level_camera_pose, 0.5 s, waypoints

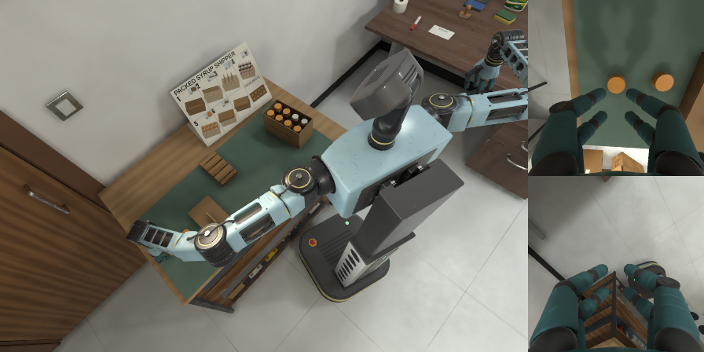R 739 979 867, 0 100 0, 16 0 -99, 20, tips 19 -18 131, 19 18 131, -19 18 131, -19 -18 131. L -494 1074 272, 0 100 0, 64 0 77, 25, tips 19 21 131, 19 -21 131, -19 -20 131, -19 21 131. Base. Camera 1148, -11 88 47, 99 12 0
R685745467500600500516500401020t500500500i500500500m500500500r500500500 L376768318500600500564500577025t500500500i500500500m500500500r500500500 B500500500

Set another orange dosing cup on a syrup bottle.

R685745467500600500516500401019 L374777321500600500564500577026t500501500i500499500
